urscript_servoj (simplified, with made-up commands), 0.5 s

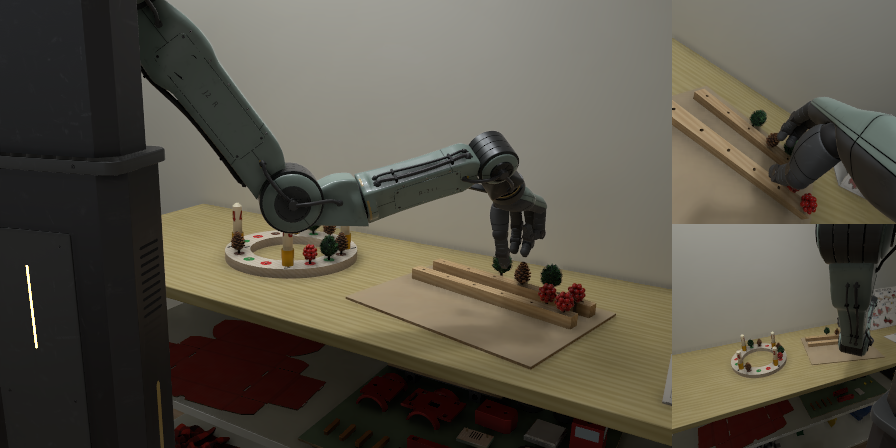R joints 66 29 78 30 -71 -42, 466 -562 115, 14 -6 -99, 90 -41 15, 43, tips 19 25 149, 31 87 150, 8 88 150, -13 48 80. Torso joints 647. Base. Camera -813 -559 506, 93 26 -26, 27 -96 1
servoj([1.1444, 0.5008, 1.3570, 0.5267, -1.2472, -0.7284])
rq_move(159)
set_thumb([0.019, 0.025, 0.149])
set_index([0.031, 0.087, 0.150])
set_middle([0.008, 0.088, 0.150])
set_ring([-0.013, 0.048, 0.080])
set_torso([0.647])
set_base([0.000, 0.000, 0.0000])

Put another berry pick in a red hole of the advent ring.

servoj([1.2542, 0.7193, 0.9240, 0.7062, -1.2317, -1.1087])
set_index([0.031, 0.088, 0.150])
set_middle([0.008, 0.087, 0.150])
set_base([0.000, 0.000, -0.0002])
